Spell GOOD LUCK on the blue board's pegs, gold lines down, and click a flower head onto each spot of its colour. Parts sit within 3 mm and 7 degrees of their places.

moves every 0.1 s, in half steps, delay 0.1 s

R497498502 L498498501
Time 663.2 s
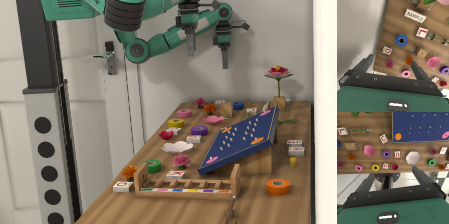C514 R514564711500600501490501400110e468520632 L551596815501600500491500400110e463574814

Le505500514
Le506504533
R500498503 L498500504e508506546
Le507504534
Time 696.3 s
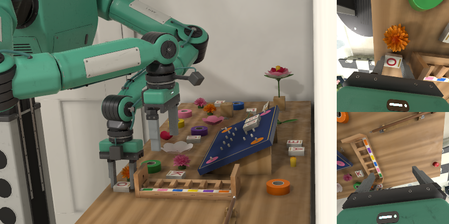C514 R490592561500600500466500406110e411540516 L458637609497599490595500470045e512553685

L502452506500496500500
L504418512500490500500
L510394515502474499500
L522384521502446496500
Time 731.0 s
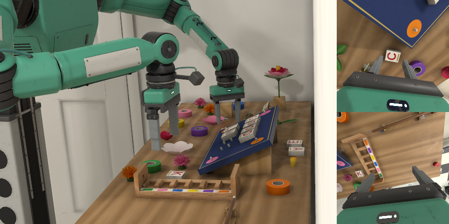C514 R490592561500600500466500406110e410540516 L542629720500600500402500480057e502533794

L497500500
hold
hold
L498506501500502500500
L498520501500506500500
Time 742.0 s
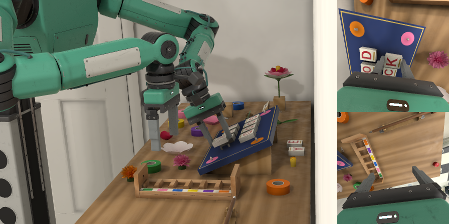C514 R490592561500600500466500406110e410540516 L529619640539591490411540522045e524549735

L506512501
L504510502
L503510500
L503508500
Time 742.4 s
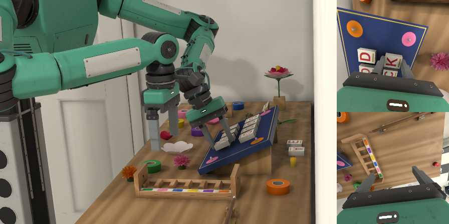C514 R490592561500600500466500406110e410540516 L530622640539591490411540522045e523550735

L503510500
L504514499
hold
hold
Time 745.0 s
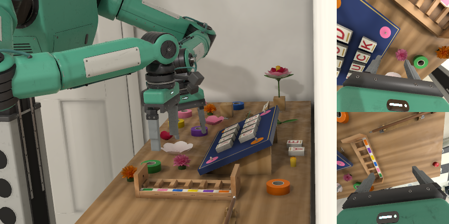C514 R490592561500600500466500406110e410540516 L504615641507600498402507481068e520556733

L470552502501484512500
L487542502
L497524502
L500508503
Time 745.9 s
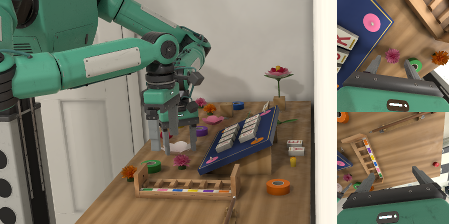C514 R490592561500600500466500406110e410540516 L499626641500600500404500471068e515565733

L500540503
L498532501
L498520501500500500500
hold
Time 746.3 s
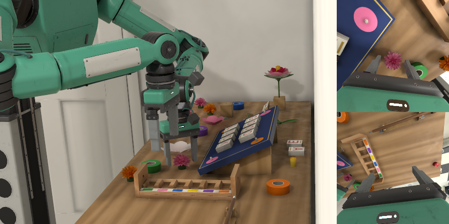C514 R490592561500600500466500406110e410540516 L499635641500600500404500471068e513568733

L500500503
L500498503500500500478
hold
hold
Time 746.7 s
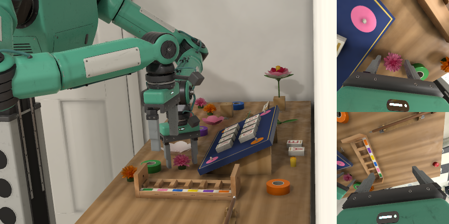C514 R490592561500600500466500406110e410540516 L499636641500600500404500471067e513568732

hold
hold
hold
hold
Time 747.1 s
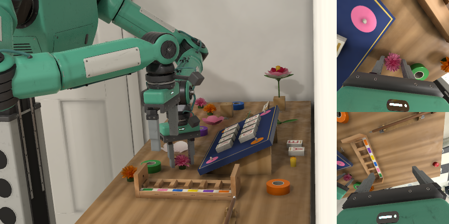C514 R490592561500600500466500406110e410540516 L499636641500600500404500471047e513568732

hold
hold
hold
L500498503500500500503
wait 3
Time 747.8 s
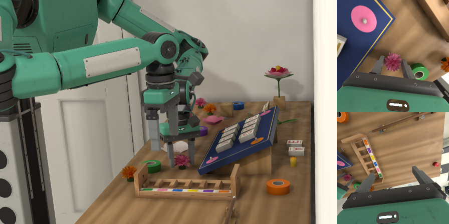C514 R490592561500600500466500406110e410540516 L499636641500600500404500471050e513568732

L498500501500500500497
L498500501500500500508
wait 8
L498484501
L498470501
L501454502499494498500e514480500
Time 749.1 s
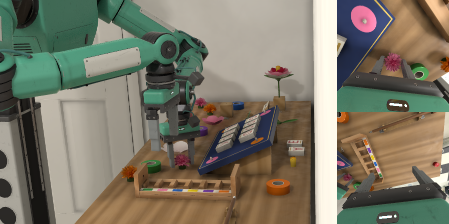C514 R490592561500600500466500406110e410540516 L499635641500600500404500471049e513568732

L501444502498488494500
L504444499495470486500
L508448494492450481500
L514450488487436478500
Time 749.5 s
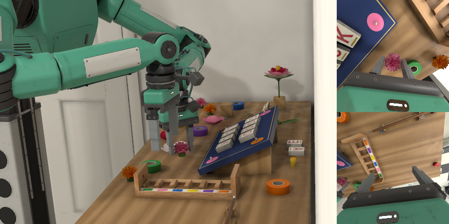C514 R490592561500600500466500406110e410540516 L500625641505600499408504461049e515565733

L521450481481428474500
L529460472478426472500
L533474464474426474500e484524470
L535488463474436477500
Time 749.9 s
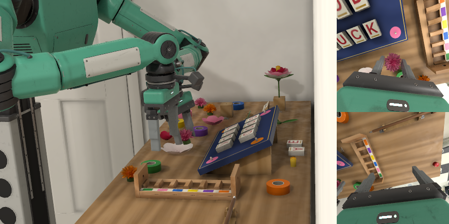C514 R490592561500600500466500406110e410540516 L504615637524597494440510421049e513568730

L533502467476450483500
L535520473485468489500
L533534477491486494500
L526536484
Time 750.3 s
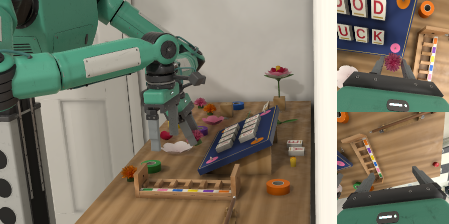C514 R490592561500600500466500406110e410540516 L511615630538592490473501404049e509573725

L515530494
L506516501500500500500
hold
hold
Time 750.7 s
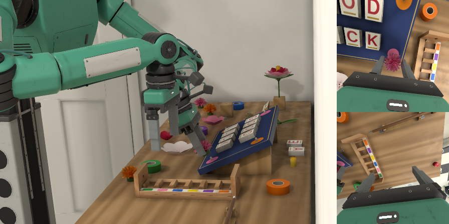C514 R490592561500600500466500406110e410540516 L516622627540591490476500403049e508575724

L506502501
L512506499
L513508498
L512506499500502503500
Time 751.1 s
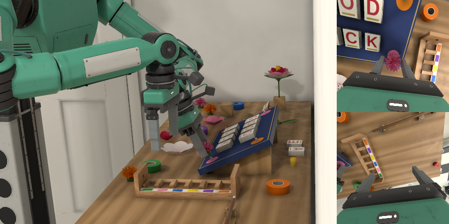C514 R490592561500600500466500406110e410540516 L517623626540591490476500403049e508575724

L507504500e506494498
L506504501500500500500e505494497
L503508500
L501508502
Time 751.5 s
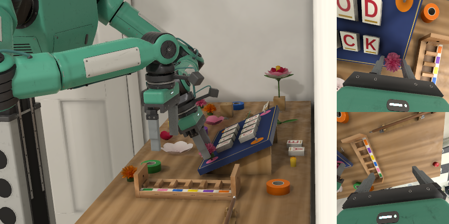C514 R490592561500600500466500406110e410540516 L519624626539591490476500403049e508574724

L498504501
hold
hold
L498500501500500500512
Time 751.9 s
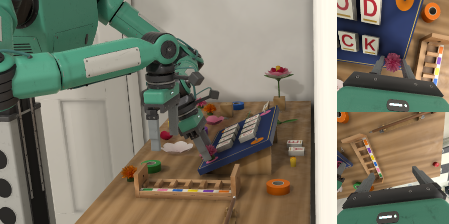C514 R490592561500600500466500406110e410540516 L519625626539591490476500403049e508574724

hold
hold
L500498503
L496488505
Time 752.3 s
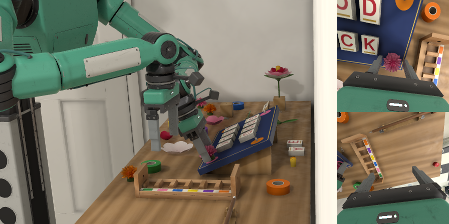C514 R490592561500600500466500406110e410540516 L519626626539591490476500403061e508575724

L487470506
L482456506
L482456506
L486466505
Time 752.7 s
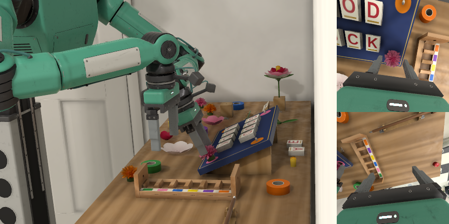C514 R490592561500600500466500406110e410540516 L517619626539591490476500403061e509574724

L491480504
L496490505
hold
hold
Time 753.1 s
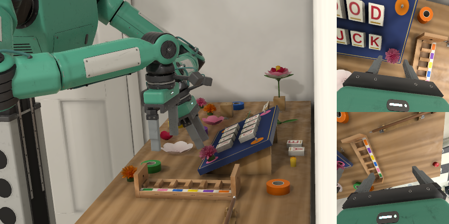C514 R490592561500600500466500406110e410540516 L515616627539591490476500403061e509573724

L498498501500500500460
L498498501500500500460
L498498501498500501460
L500500503498500501476
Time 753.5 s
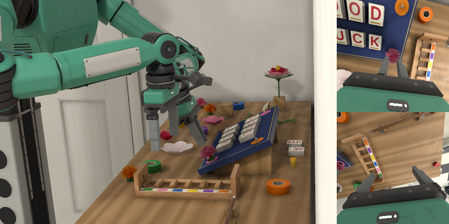C514 R490592561500600500466500406110e410540516 L515616627539591490476500403021e509573724

hold
hold
hold
L501502502
L503506500
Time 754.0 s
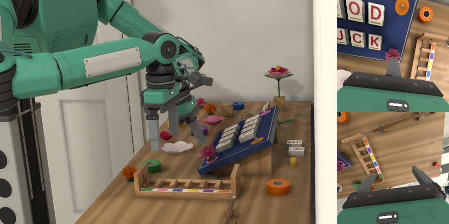C514 R490592561500600500466500406110e410540516 L515616627539592490476499403000e509573724

L503508500
L503510500e503496498
L504510502
L504510502
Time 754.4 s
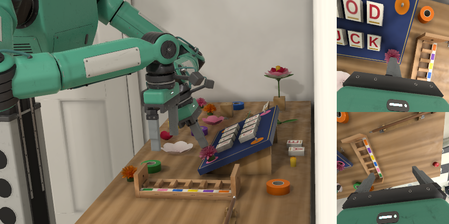C514 R490592561500600500466500406110e410540516 L516618626539592490476499403000e509573724

hold
L502508503500500500500
hold
hold
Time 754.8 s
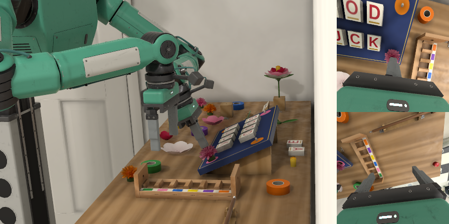C514 R490592561500600500466500406110e411540516 L516618626539591489475499403000e509573724

L496494505
L486480505500500500540
L463470504504508502540
L440470501510518503540
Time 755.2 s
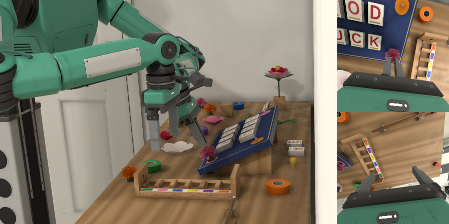C514 R491592561500600500466500406110e411541516 L515616627539591490475500403021e509573724

L421482500519542509536
L410492498526564513500e517478468
L404500497530578518500e519472464
L402502496528584519500
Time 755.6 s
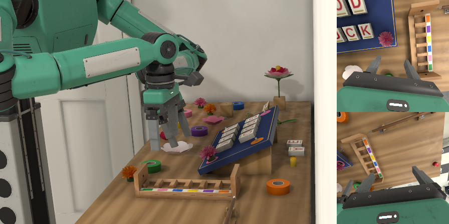C514 R490592561500600500466500406110e410540516 L498613626530595492443511419068e511571719

L400502497527586520500
L400506497522586521500
L403510495518584522500
L409518496512580521500
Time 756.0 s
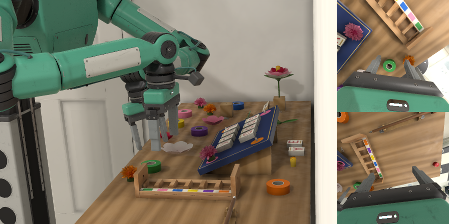C514 R490592561500600500466500406110e410540516 L477614625512599497405510470068e513567711

L424532497507562517500
L444544501504538512500e489510481
L465546503502518506500
L487538502
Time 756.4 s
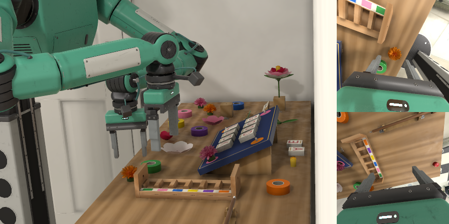C514 R490592561500600500466500406110e411541516 L463622624500600500400500509068e511567704

L497522502
hold
hold
hold
L501514502
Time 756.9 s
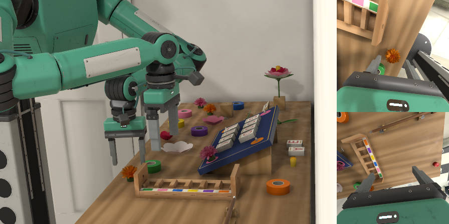C514 R490592561500600500466500406110e411541516 L462626624500600500400500510068e509569704

L501530502
L500538503
L500538503
L498532504
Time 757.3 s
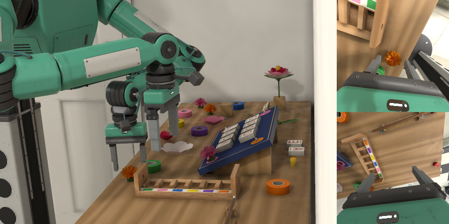C514 R490592561500600500466500406110e411541516 L462631624500600500400500510068e508571705

L500520503
L500508503
hold
hold
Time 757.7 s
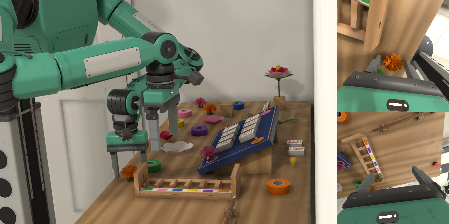C514 R490592561500600500466500406110e411541516 L462636625500600500400500510068e507573706

L498498501500500500478
hold
hold
hold
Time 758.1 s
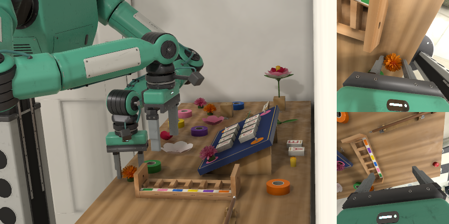C514 R490592561500600500466500406110e411541516 L462636624500600500400500510051e507573706

hold
hold
hold
L500498503500500500503
hold
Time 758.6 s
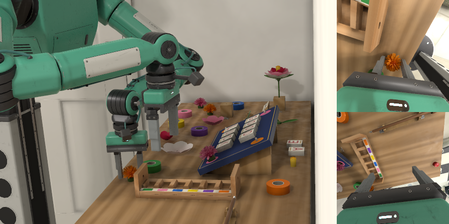C514 R490592561500600500466500406110e411541516 L462636624500600500400500510046e507573706

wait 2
L498498501500500500497
L498498501500500500509
L498498501500500500490
hold
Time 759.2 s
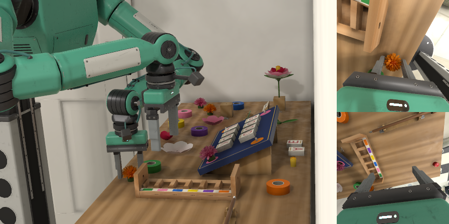C514 R490592561500600500466500406110e411541516 L462636624500600500400500510048e507573705

hold
L500500503500500500503
hold
hold
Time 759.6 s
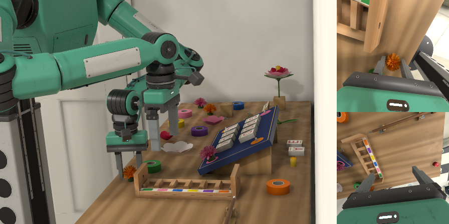C514 R490592561500600500466500406110e411541516 L462636624500600500400500510046e507573705

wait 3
L500498503500500500497
L500498503500500500509
hold
L498498501
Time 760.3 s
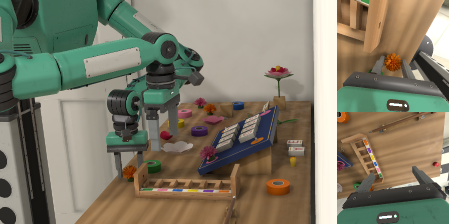C514 R490592561500600500466500406110e411541516 L462636625500600501400500510049e507573705

hold
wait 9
L500482503
L500462503
L508432501499494498500
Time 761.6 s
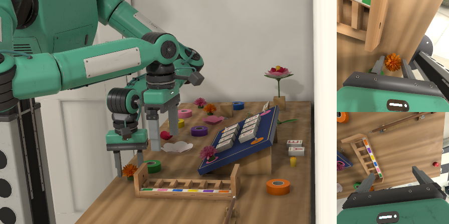C514 R490592561500600500466500406110e411541516 L462634624500600501400500510049e507573705

L524408500498486497500
L556404499496468491500e530460508
L588418499494448485500e532462517
L615440497490434483500
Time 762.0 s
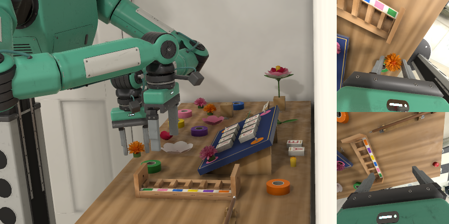C514 R490592561500600500466500406110e411541516 L471616624505600499400505493049e512567706

L631458495487430482500
L639466495484430482500
L637470496483430483500
L637472496478430483500e511488529
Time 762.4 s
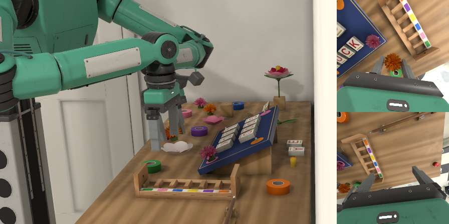C514 R490592561500600500466500406110e411541516 L498607622519598495418513445049e516562712

L637472496476430483500e509488523
L639474495473432482500e506492518
L634480495472436485500e503498510
L621498495477452489500
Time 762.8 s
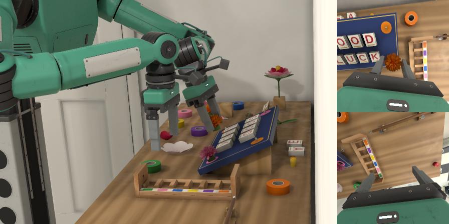C514 R490592561500600500466500406110e410540516 L528602621533594491457507410049e518560718

L601516494484468492500
L567528494
L532530497496496498500
L509520499
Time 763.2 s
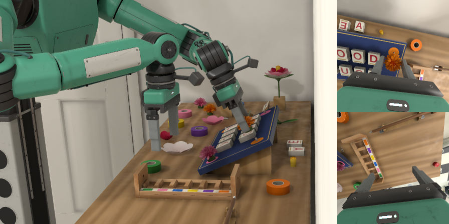C514 R490592561500600500466500406110e410541516 L546605620539592490476499403049e518561718

L501508502
hold
hold
hold
L502504499502500499500
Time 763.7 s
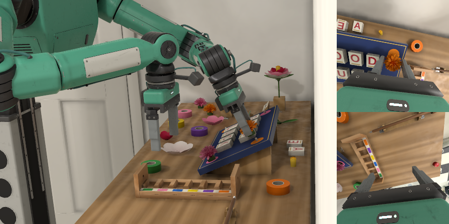C514 R490592561500600500466500406110e410540516 L547607619539591489476499403049e517562718

L508510497503502498500
L509510496
L509506499
L507504500
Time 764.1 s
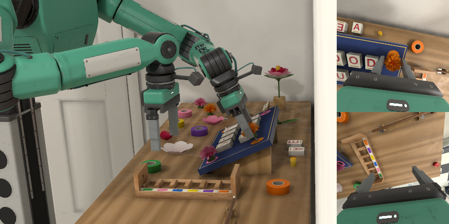C514 R490592561500600500466500406110e410541516 L549609619540591490475501403049e517562717

L508504501
L506506501
L502508503
L500508503
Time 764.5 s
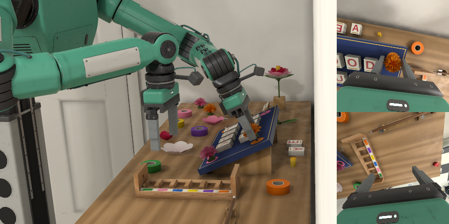C514 R490592561500600500466500406110e410541516 L550610618540591490475501403050e517562716

hold
hold
L497496502
hold
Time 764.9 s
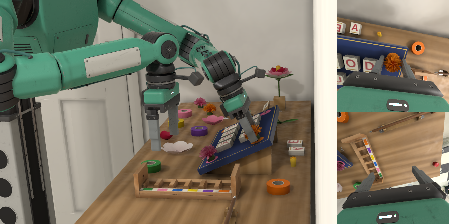C514 R490592561500600500466500406110e410541516 L550612618540591490475501403049e516563716

hold
hold
L497496502
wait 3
L498498501500500500512
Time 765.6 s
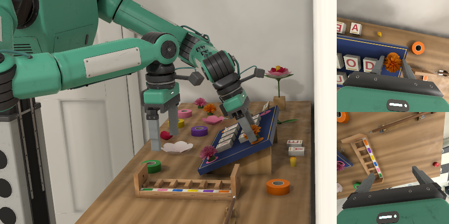C514 R490592561500600500466500406110e410541516 L550611618540591490475501403049e516563716

hold
hold
hold
L496488505
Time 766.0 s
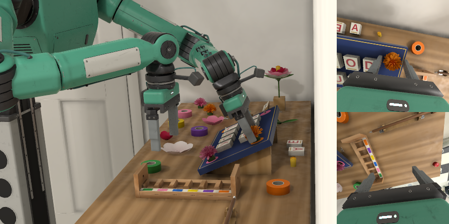C514 R490592561500600500466500406110e410540516 L550611618540591490475501403061e516562716

L489470508e508488504
L483458507e511484505
L482458506e510484503
L486468505
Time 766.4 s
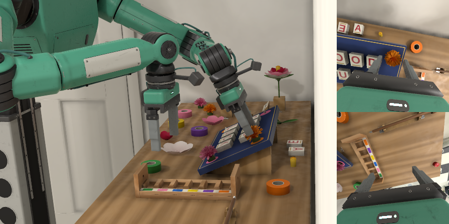C514 R490592561500600500466500406110e410541516 L548605619540591490475501403061e518561717

L491480504
hold
L497496502
L498498501500500500460
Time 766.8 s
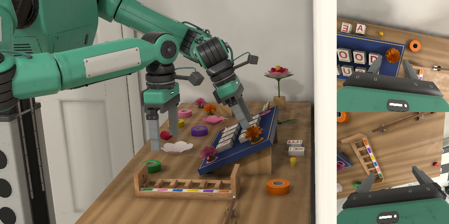C514 R490592561500600500466500406110e410540516 L546602619540591490475501403061e519559717

L498498501497500500460
L500498503497500500460
L498498504500500500464
hold
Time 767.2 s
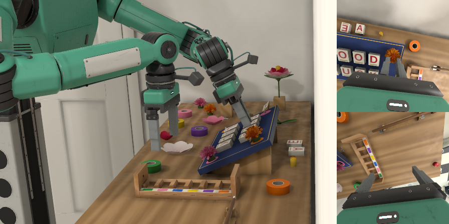C514 R490592561500600500466500406110e410541516 L546602619540591489475500403007e518559718

hold
hold
L501502502
L503506500
L503508500
